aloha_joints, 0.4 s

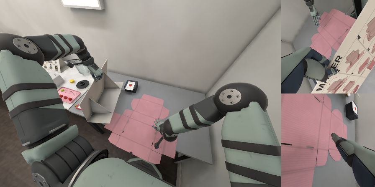R joints 116 -10 39 124 37 30 -20, 369 -27 915, 4 -34 -94, 70 68 -22, 25, tips 46 87 63, 22 120 81, 4 129 86, -15 122 82. L joints 148 38 -5 75 34 -67 -144, 455 480 1139, -1 34 -94, -6 94 34, 0, tips 14 -30 104, 18 -41 105, 2 -38 104, -11 -36 102. Torso joints 831. Base. Head 22 50. Camera 127 32 1560, 59 24 -77, 37 -93 0
[2.585, 0.669, -0.079, 1.309, 0.599, -1.164, -2.508, 0.00, 0.014, -0.030, 0.104, 0.018, -0.041, 0.105, 0.002, -0.038, 0.104, -0.011, -0.036, 0.102, 2.031, -0.180, 0.680, 2.157, 0.638, 0.531, -0.343, 0.31, 0.046, 0.087, 0.063, 0.022, 0.120, 0.081, 0.004, 0.129, 0.086, -0.015, 0.122, 0.082, 0.831, 0.000, 0.000, 0.000, 0.383, 0.871]

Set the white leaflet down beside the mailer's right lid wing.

[2.556, 0.699, 0.079, 1.287, 0.654, -1.079, -2.249, 0.00, 0.017, -0.056, 0.091, 0.015, -0.023, 0.096, 0.004, -0.033, 0.101, -0.010, -0.034, 0.100, 2.031, -0.180, 0.679, 2.158, 0.638, 0.532, -0.342, 0.32, 0.047, 0.087, 0.063, 0.023, 0.120, 0.081, 0.004, 0.129, 0.085, -0.015, 0.124, 0.081, 0.831, 0.000, 0.000, 0.000, 0.382, 0.871]
